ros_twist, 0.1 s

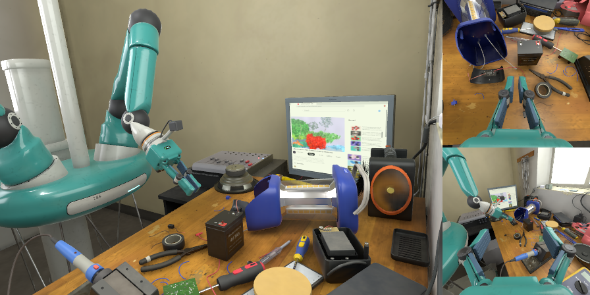R 420 -331 1023, 42 90 -7, 90 -43 -6, 96. L 516 10 862, 74 -2 -67, -5 -100 -2, 9. Camera 954 -471 1101, -56 80 -23, 83 56 -9

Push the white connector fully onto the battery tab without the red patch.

right_twist: {linear: {x: 0.000, y: 0.000, z: 0.000}, angular: {x: 0.00, y: 0.00, z: 0.00}}
right_gripper: {position: 0.096}
left_twist: {linear: {x: 0.086, y: -0.083, z: -0.107}, angular: {x: 0.03, y: 0.00, z: 0.27}}
left_gripper: {position: 0.009}
